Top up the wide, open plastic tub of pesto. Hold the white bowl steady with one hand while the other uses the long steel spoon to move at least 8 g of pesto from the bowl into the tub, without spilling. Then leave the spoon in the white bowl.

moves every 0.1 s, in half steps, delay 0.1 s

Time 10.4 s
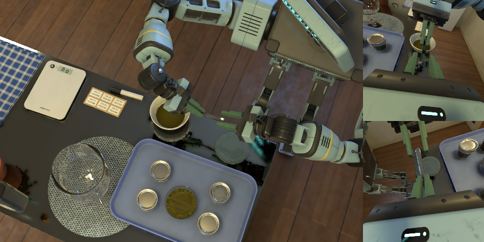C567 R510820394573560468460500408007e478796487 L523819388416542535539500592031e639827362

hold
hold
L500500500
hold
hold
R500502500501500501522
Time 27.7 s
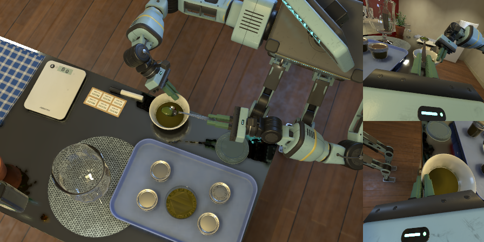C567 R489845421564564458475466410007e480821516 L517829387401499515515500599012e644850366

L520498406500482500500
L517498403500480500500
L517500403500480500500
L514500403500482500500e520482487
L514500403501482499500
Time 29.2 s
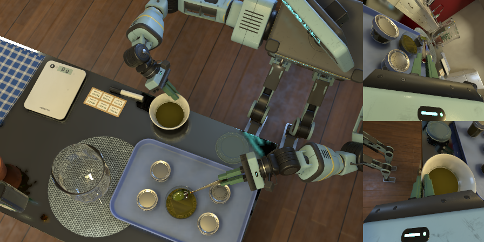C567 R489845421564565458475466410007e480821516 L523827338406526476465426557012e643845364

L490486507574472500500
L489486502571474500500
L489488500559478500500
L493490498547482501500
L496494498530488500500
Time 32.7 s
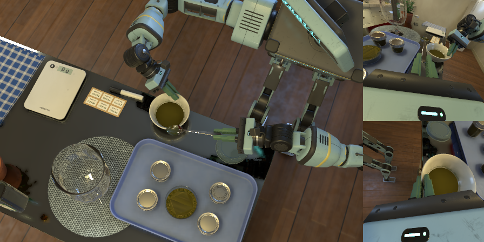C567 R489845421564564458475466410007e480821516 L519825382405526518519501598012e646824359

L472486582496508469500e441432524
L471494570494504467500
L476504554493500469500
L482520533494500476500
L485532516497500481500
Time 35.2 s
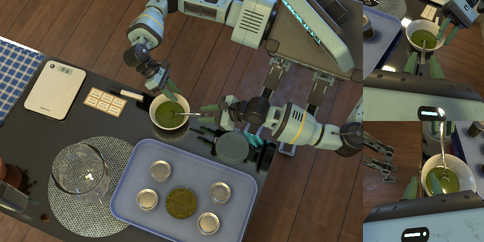C567 R488844421564564458475466410033e480821516 L510837399419555519523499597033e628815368

R488476508 L523480495
R483464511500500500503 L534468493499500499506
R477454513 L541456492497500494500
R471444519500500500511 L543442491498500489510
R464434522 L540430490497500481500
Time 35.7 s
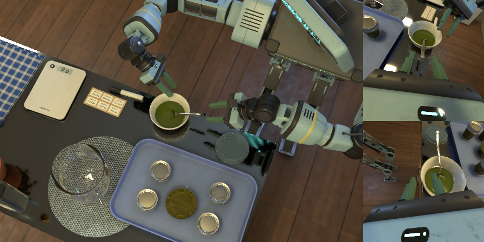C567 R483834425564564458475465410050e480819515 L519827397421559518522500597053e634808364

R462436524501500499510 L537432493495502480508
R464442522 L531438496495502480500
R474454516 L523454495496500484500
R485474508 L511472498
R493490504 L504488499499500496500
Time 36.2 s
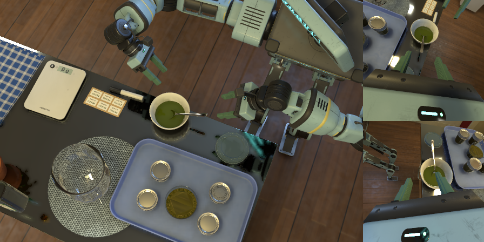C567 R475820430564564458475466409060e479814513 L526813396431570516523500597061e635796367

hold
L500500500
R500500500
hold
hold
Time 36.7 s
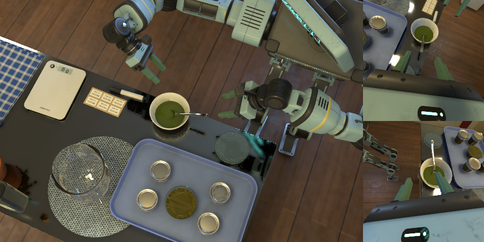C567 R475820430564564458475466409060e479814512 L526812396431571516523500597061e635795367

hold
hold
hold
hold
hold
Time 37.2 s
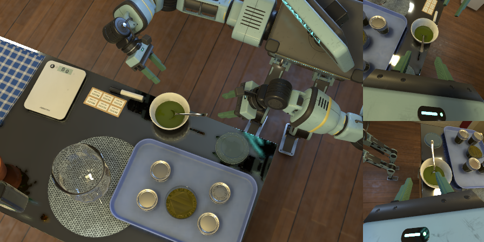C567 R475820430564564458475466409060e479814512 L526812396431571516523500597061e635795367

hold
hold
hold
hold
hold
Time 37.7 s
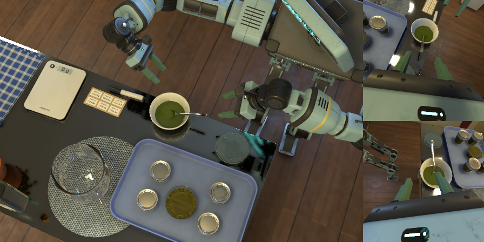C567 R475820430564564458475466409060e479814512 L526812396431571516523500597061e635795367

hold
hold
hold
hold
hold
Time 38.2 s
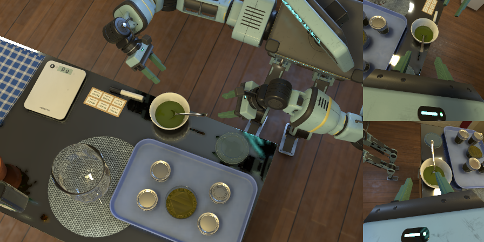C567 R475820430564564458475466409060e479814512 L526812396431571516523500597061e635795367

done
